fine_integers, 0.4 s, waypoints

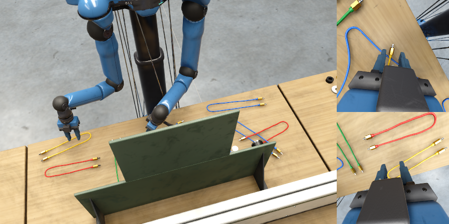R 298 -490 132, 25 -4 -97, -17 -99 0, 37. L 315 -94 65, -26 -25 -93, -70 71 0, 38. Base. Camera 1206 -140 1473, -57 10 -82, 24 97 -6
29805,-49046,13171,30838,-2680,4037,3749,31496,-9381,6498,10548,-25859,2007,3784,0,0,0

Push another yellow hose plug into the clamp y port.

29800,-49029,13181,30837,-2680,4038,3749,31440,-9490,6274,10457,-25886,2008,2584,-3,2,0
